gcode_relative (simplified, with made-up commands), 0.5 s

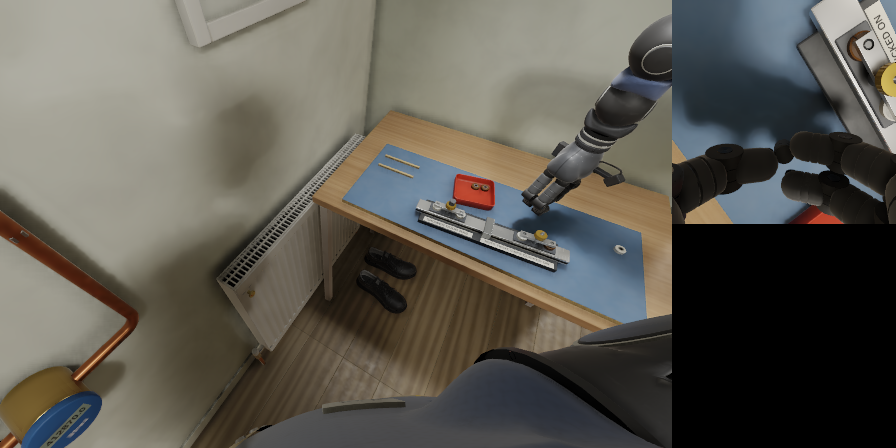R 468 -635 79, 0 0 -100, -19 98 0, 5, tips 0 -16 159, 15 13 160, -15 9 159. Base. Camera 138 -16 606, 60 -17 -78, -26 -96 1

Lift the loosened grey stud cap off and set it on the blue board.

G91 G1 X5.1 Y-3.8 Z-53.8 A0.1 B0.1 C-11.9 S0.0
